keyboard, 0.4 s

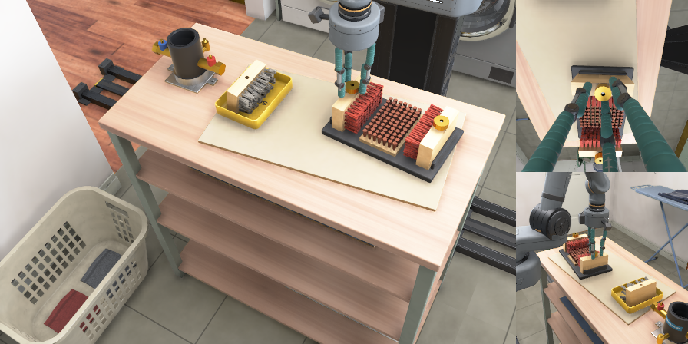R 122 848 905, 0 100 1, -13 -2 99, 40. Base. Camera 961, -8 78 62, 99 10 0

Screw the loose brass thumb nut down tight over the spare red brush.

> q11 x19
